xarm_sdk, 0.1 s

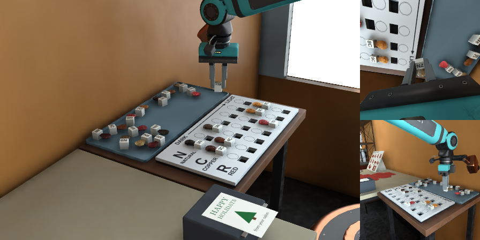R 575 -208 75, 0 0 -100, 100 7 0, 21. Base. Camera 408 996 589, 21 -86 -46, -98 -22 -3
arm.set_servo_cartesian([574.5, -207.8, 75.4, 179.9, 0.2, 93.8])
arm.set_gripper_position(161)
base.move(0.0, 0.0, 0.0)

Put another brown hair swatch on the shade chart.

arm.set_servo_cartesian([547.7, -166.7, 73.9, 179.9, 0.1, 124.8])
arm.set_gripper_position(85)
